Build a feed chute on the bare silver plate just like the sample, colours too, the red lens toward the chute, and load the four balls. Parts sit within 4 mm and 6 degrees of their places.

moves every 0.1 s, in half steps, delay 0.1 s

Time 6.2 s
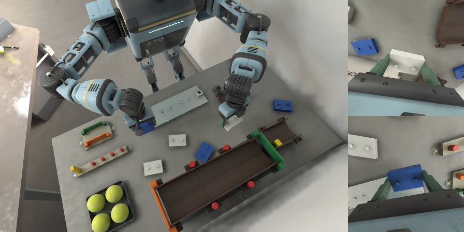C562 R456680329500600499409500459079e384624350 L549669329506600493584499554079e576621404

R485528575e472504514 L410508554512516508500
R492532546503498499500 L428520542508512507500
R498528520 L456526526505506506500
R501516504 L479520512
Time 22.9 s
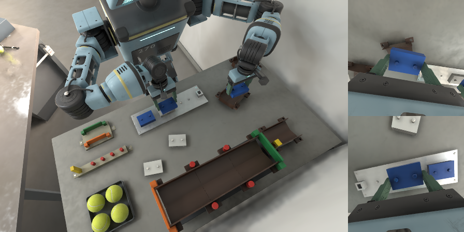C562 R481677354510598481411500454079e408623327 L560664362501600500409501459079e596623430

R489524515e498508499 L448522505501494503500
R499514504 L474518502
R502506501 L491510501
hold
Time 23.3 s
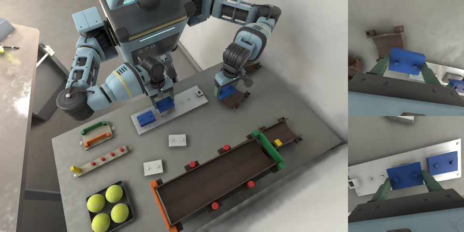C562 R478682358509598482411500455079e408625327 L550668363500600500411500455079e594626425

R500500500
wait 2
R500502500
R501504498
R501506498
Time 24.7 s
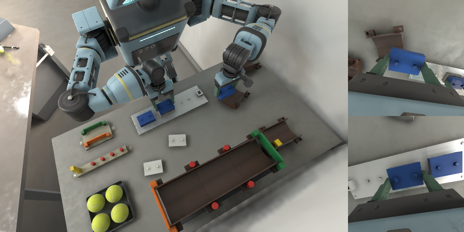C562 R478686357509598482411500455079e407628327 L550668363500600500411500455079e594626425

R500512500
R500508500
hold
hold
R500502500501498498525
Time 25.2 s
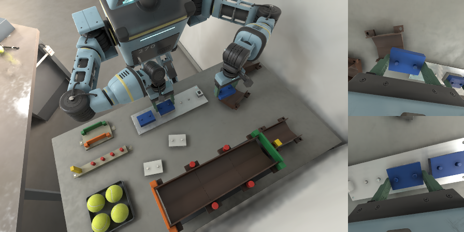C562 R478687357509598481411499455079e408628327 L550668363500600500411500455079e594626425

R500500500
R500498500
hold
hold
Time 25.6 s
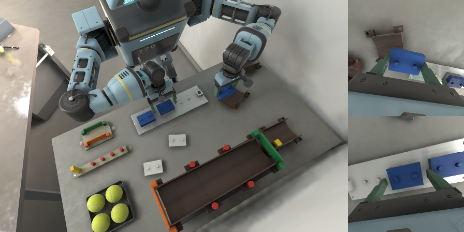C562 R478687357509598482411500454104e407628327 L550668363500600500411500455079e594626425

R500496500
R500478500
R499460496 L496500501
R496448472502502501500 L479502502
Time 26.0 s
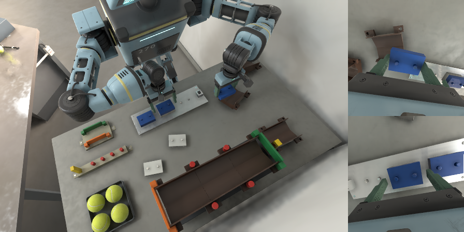C562 R478684357510598482411500454104e407626327 L550668363500600500411500455079e594626425

R491446443504506501500 L453506504
R486460416506510502500 L422512507
R485478399508512502500 L401516509
R483492392510512503500e460494506 L390518510e457504443
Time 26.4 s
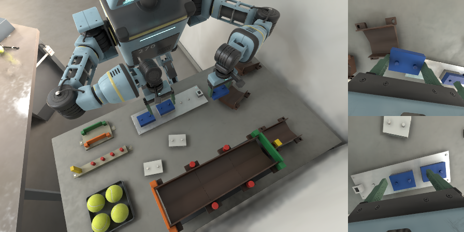C562 R476675343508598484409501459104e397622328 L537670364500600500411500455079e589627418

R483498392510512503500 L388522511e451504441
R483498392510514503500 L390530512
R485500395508514502500 L398540510500498500500
R483500394508514502500 L424548508
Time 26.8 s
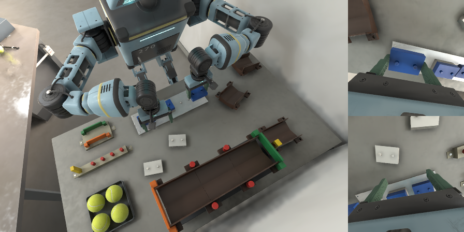C562 R473674322505599491406501467104e394622328 L516675366500600500411500455079e580629408

R483502392510514503500 L453548504
R485504393509514505500 L479540502
R487510395507512504500 L494524500
R487518406503510503500 L499512502
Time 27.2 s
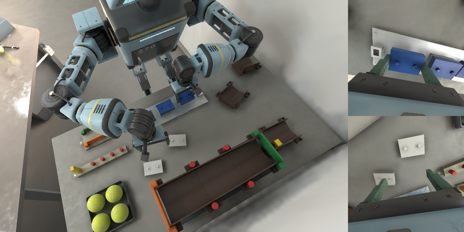C562 R469674296501600499402501478104e399623327 L504685367500600500411500454079e573635402

R489528421501506503500
R495532455
R500532485
R503520499
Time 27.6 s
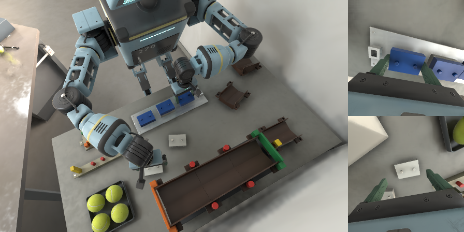C562 R467680282499600501402500482104e405626327 L504686367500600500411500455079e573635402

hold
hold
R500500500
hold
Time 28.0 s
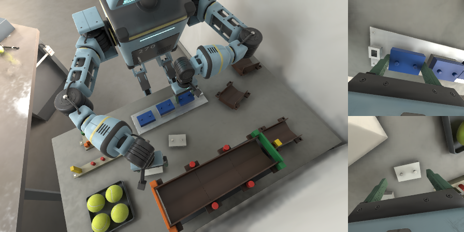C562 R467682282499600500402499482104e405626327 L504686367500600500411500455079e573635402

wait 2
L500502500
L500506500
L500508500
L499508502
L499508502
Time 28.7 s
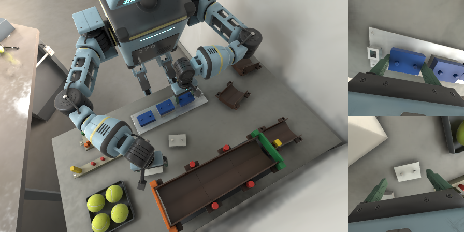C562 R467682282499600500402499482104e405626327 L504688367500600500411500455079e573636402

L499508502
L500508500
L500510500
L500512500
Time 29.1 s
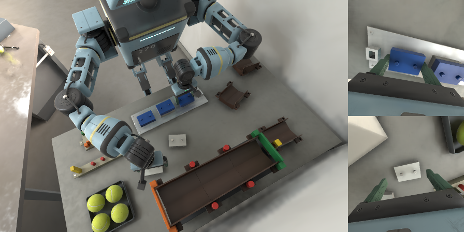C562 R467682282499600500402499482104e405626327 L504690367500600500411500455079e573637402

L500512500
L502512501
L502514501
L501508498
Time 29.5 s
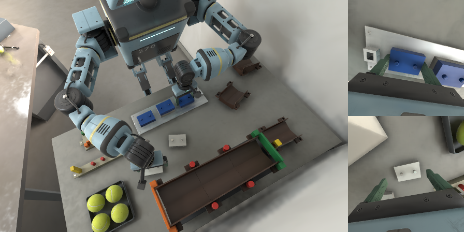C562 R467682282499600500402499482104e405626327 L504692368500600500411500455079e573638402

hold
hold
hold
R494518505 L501502498500500500515
R489534509 L501500498
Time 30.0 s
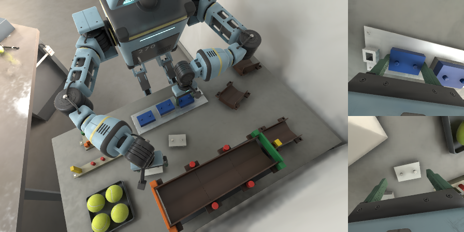C562 R467683283499600500402499482104e404627327 L504692368500600500411500455079e573638403

R490548505
R497548501e497514501
R500542500
R500528500
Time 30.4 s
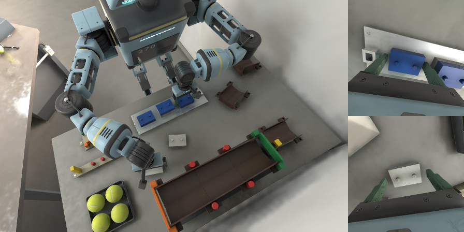C562 R466693284499600500402499482104e403630327 L504692367500600500411500455094e573638402

R500516500
R500506500
hold
hold
hold
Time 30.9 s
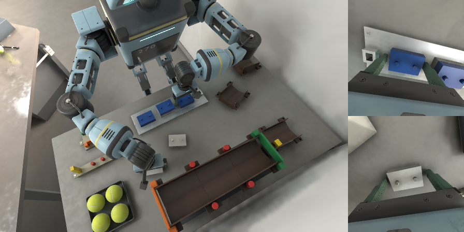C562 R466695284499600500402499482104e403631327 L504692367500600500411500455094e573638402

R500500500500502500460 L500476500
R500500500500502500460 L500448500
R500500500500500500460 L506420500500506500500
R500500500500500500460 L516404501502514501500
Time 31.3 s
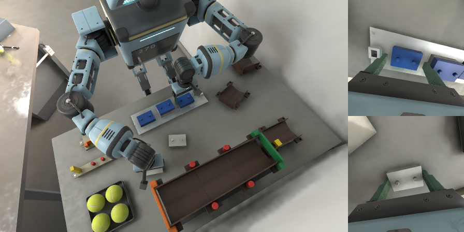C562 R466695284499600500402499482079e403631327 L505682367500600500410500456094e573633402

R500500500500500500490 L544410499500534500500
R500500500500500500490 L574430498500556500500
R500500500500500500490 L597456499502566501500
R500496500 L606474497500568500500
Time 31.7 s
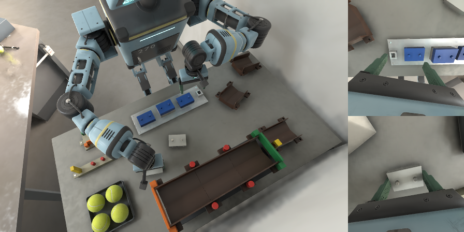C562 R466695284499600500402499483079e403631327 L519666367500600500400500491094e582625409

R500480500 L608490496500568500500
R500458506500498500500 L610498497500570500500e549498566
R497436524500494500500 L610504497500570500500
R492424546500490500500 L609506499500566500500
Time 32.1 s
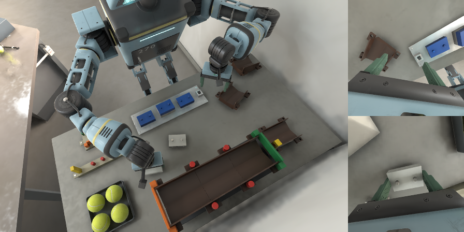C562 R466687286499600500402499480079e401628327 L543665367500600500409500541094e593625424

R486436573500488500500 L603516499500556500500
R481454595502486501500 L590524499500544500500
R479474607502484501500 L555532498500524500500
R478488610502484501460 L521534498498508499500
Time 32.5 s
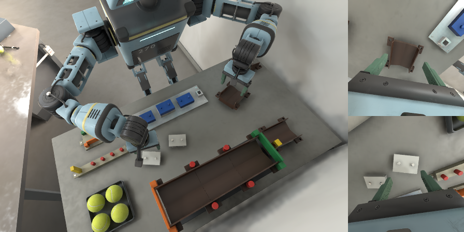C562 R462676305500600499404500470069e389623329 L562670367499600500427499568094e598628433

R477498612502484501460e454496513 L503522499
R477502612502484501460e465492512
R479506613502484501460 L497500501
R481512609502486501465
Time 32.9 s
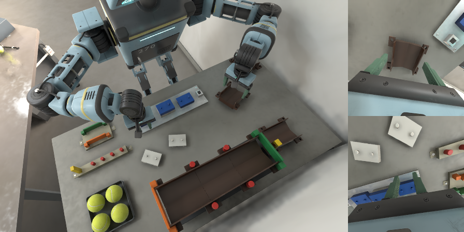C562 R457676329500600499409499459020e380623332 L562672367499600499427500568094e598629434

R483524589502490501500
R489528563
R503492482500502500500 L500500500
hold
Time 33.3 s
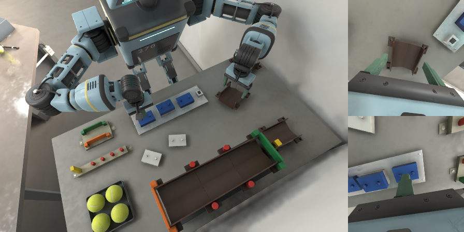C562 R455678339500600499410499456000e378624332 L562672367500600499427500568094e598629434

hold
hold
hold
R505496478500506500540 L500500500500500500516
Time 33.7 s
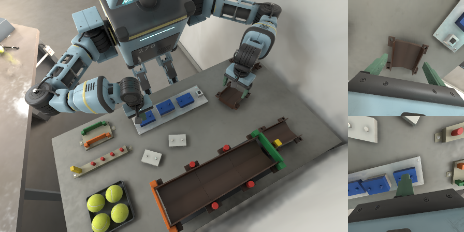C562 R455677336500600499410499456000e379624332 L562672367500600499427500568094e598629434

R509490450500516500540
R514490421502536501540
R519494399503554499540e526492491
R521500387501564498540
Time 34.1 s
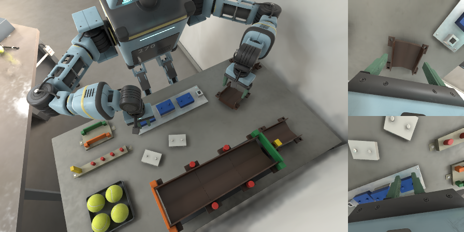C562 R458675324499600500403499474036e381624332 L562672367500600499427500568095e598629434

R521504385500566500540
R521516393500560500540
R519526405500550500532
R510534440500530500500
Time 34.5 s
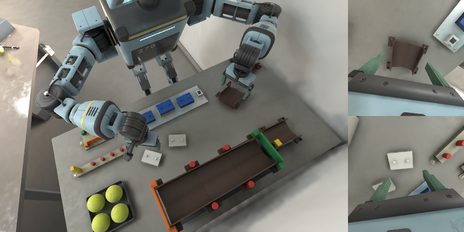C562 R463678298500600501403499524101e393624328 L562673367500600499427500568110e598629434

R503536476
R501524496
R500508500498500499500
hold
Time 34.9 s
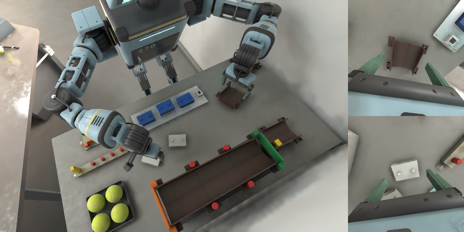C562 R463683295500600501404500528104e394627328 L562672367500600499427500568110e598629434

hold
hold
R501518498 L501518503
R501536498 L501538503
R503546499497500501500 L501550503
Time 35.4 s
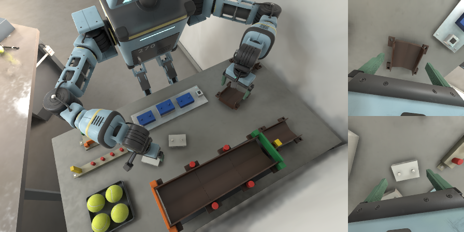C562 R463686295500600501404500528104e394628328 L562675367499600499427500568110e598631435

R501544498 L500548500
R500536500 L500542500
R500528500 L500530500
R500514500 L500516500
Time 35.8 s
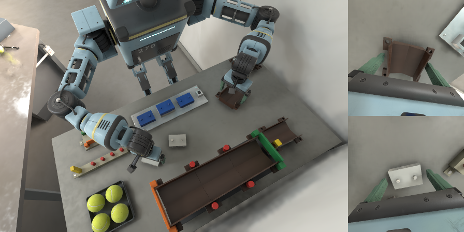C562 R463694295499600500404499528104e395631328 L562684367500600499427500568110e598634435

hold
hold
R500500500
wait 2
R500500500500500500460 L500500500499500497460
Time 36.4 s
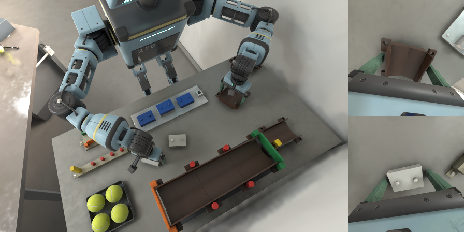C562 R463695294499600500404500528104e395632328 L562686367500600499427500568110e598635436

R500500500500500500460 L500500500499500497460
R500500500500500500460 L500500500500500500460
R500500500500500500460 L500500500500500500460
R500500500500500500490 L500500500500500500490
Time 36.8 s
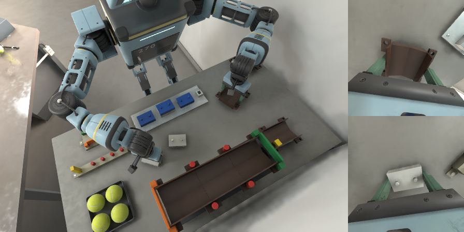C562 R463695294499600500404500528079e395632328 L562686367500600499427501568088e598635436

R500500500500500500490 L500500500500500500490
R500490500500500500490 L500488500500500500490
R499470502e499478497 L500468500
R498444514500490500500 L492440500500504500500
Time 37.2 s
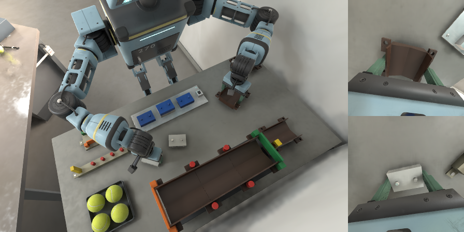C562 R464694295499600500404500528079e395630328 L562684367501600499427501568088e598634435

R494424534500476500500 L475416500500512500500
R488426559500464500500 L446412500502520501500
R483444587502456501500 L414430500502524501500e479464452
R480466605502450501500 L393458500500524500500
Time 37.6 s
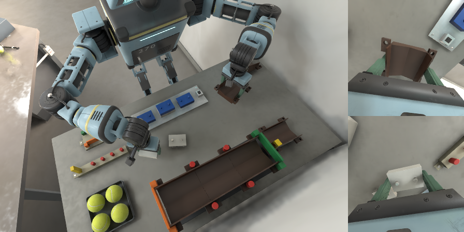C562 R462680304500600499400500509079e388624329 L554668367500600499435500576088e595627428

R479484613502448501500 L384480502500524500500
R479500615502450501500 L384496502502524501500e456476434
R479508615502450501500 L391508501502522501500e453474437
R480516603502458501500 L413516502500516500500e457490449
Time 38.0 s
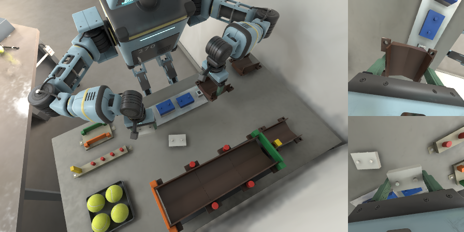C562 R457677328500600499404500471079e380624332 L529665367500600500449500586088e586622414

R486528579502474501500 L445524502499510502500
R493530550502488501500 L473520500
R497526522 L492510500
R499516504
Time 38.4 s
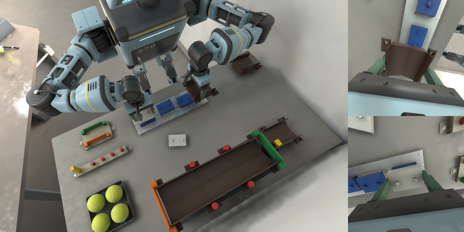C562 R454682343499600500411500455079e378627333 L518669367499600500455500589088e582624410

R500506500500500500500
hold
R500500500
hold
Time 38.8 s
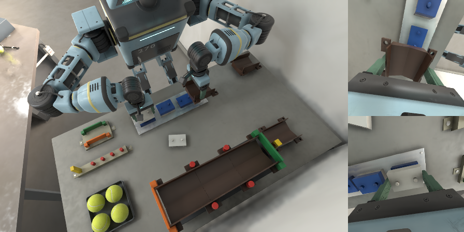C562 R454683343499600500411500455079e378627333 L518669367499600500455500589088e582624410

hold
R500502500
R499504502
R499508502
R499508502
R499510502
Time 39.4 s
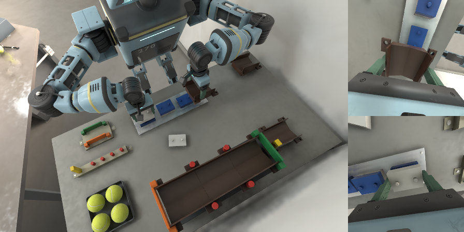C562 R454685343499600500411500455079e378628333 L518669367499600500455500589088e582624410

R502510501
R502510501
R500510500
R500512500
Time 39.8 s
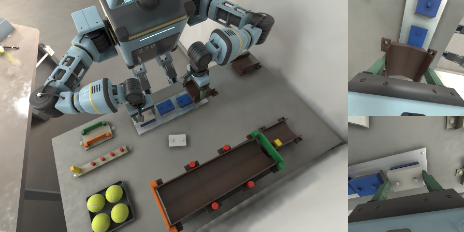C562 R455687343499600500411500455079e378629333 L518669367499600500455500589088e582624410

R500512500e498498499
R500508500
hold
hold
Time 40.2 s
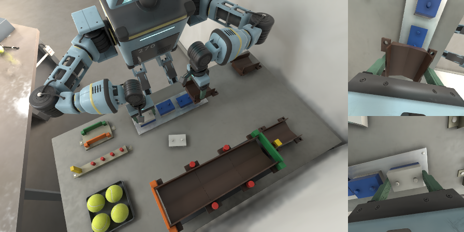C562 R454688343500600500411500455079e378628333 L518669367499600500455500589088e582624410

R498504499499498502515
R500502500
R500498500500500500500
hold
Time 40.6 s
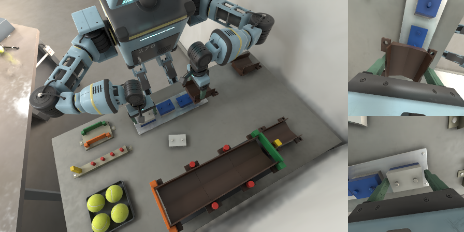C562 R455688343499600500411499454094e379628332 L518669367499600500455500589088e582624410

hold
R500496500 L496498501
R500476500 L484490499
R498450499500502500500 L463482497
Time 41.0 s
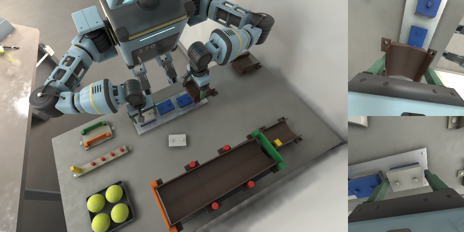C562 R454687343499600500411499454094e378627333 L518669367499600500455500589088e581624409

R487424490500510500500 L437488495
R470408476500522500500 L420500494
R445420454502538501500 L433518494
R426442435502552501500e430476537 L457530497
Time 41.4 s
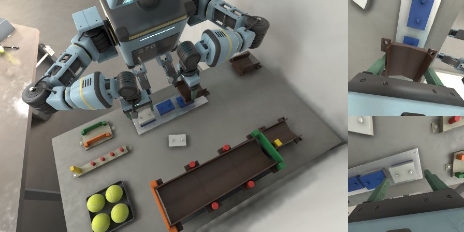C562 R450670339500600500406500465094e372621336 L504668366499600500455500589088e571624400

R415466423500560500500e426486544 L482530498
R412482420500562500500 L494520500
R408494419500562500500 L500508500
R408498419499562502500
